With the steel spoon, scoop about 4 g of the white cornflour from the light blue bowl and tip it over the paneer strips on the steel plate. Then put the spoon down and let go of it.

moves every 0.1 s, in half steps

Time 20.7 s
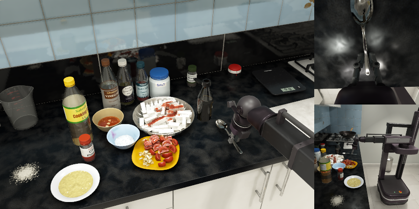C536 R563692458492596526596500527013e577645421

hold
hold
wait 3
R500498502
R500488502e500488500
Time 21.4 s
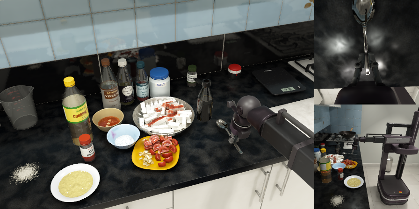C536 R563692458493596526596500527009e577645421

R500474500e500474500
R500458498e500464498
R498448500e500456496
R498442500e501456494
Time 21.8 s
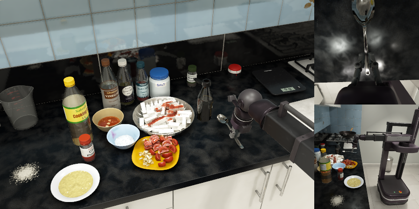C536 R563684458493596527596500527009e577637421

R500442500e502456496
R500444500e502458496
R500444500e500458498
R500444500e500458498
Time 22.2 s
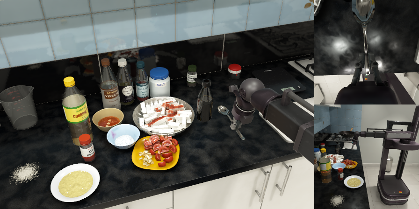C536 R563674458492596527596500527009e577627421

R500444500e500458498
R500444500e500458498
R500444500e500458498
R500448500e500458500
